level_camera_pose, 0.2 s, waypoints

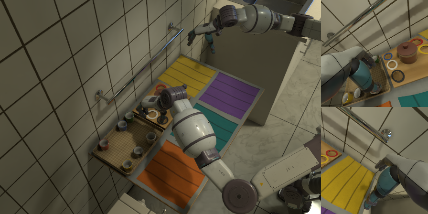R 198 1112 1317, 0 100 0, -85 0 52, 119, tips 21 -14 152, 30 130 154, 6 130 155. L -60 1152 873, 0 100 0, 88 0 -47, 64, tips 21 -16 153, 30 -100 155, 6 -100 154. Base. Camera 1278, -2 78 63, 100 2 0
R549778579500600500415500552119t500500500i500500500m500500500 L485788468500600500588500453064t500500500i500500500m500500500 B500500500

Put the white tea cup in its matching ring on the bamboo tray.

L483790461500600500588500452064
